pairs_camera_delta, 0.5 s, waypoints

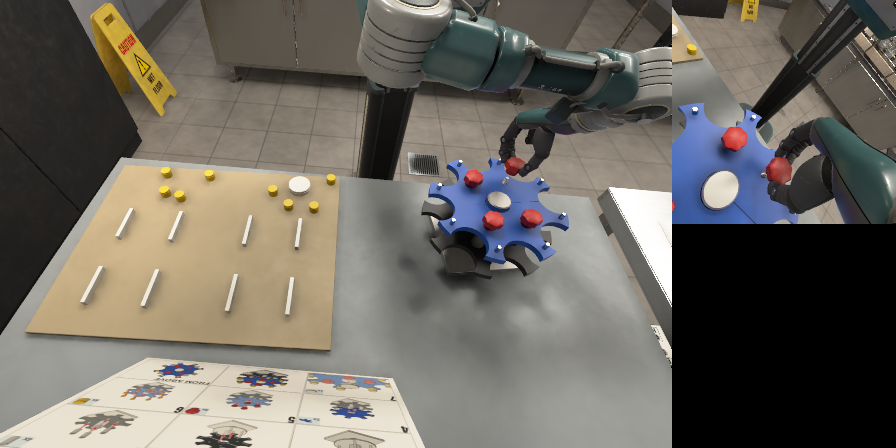R 345 -117 632, -1 66 75, -32 -71 62, 27, tips 15 25 125, 24 67 125, 6 67 125, -10 43 55, -22 42 50. Base. Camera 611, 4 -59 -81

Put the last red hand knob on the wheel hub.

position x=-1 y=+1 z=+1 rotation rx=+0.0 ry=+0.1 rz=-0.1 grip=-15 thumb thumb_x=+0 thumb_y=+14 thumb_z=-3 index index_x=-1 index_y=-6 index_z=-1 middle middle_x=+0 middle_y=-9 middle_z=-3 ring ring_x=+0 ring_y=+0 ring_z=+0 little little_x=+1 little_y=+0 little_z=+0 | base forward=+0 left=+0 turn_left=+0.0
